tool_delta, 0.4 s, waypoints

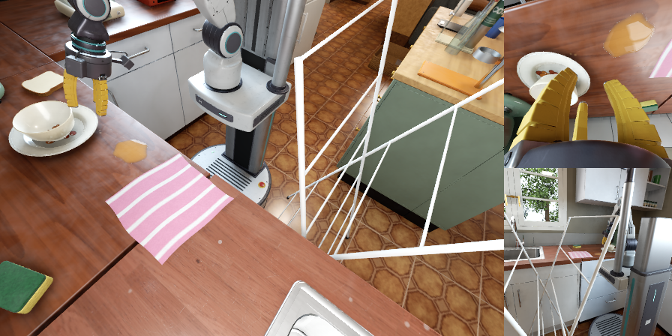R -380 429 491, -28 93 -25, 84 10 -54, 51. Camera 1458, 9 80 60, 99 -11 0

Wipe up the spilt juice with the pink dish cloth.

R467649482489530514499
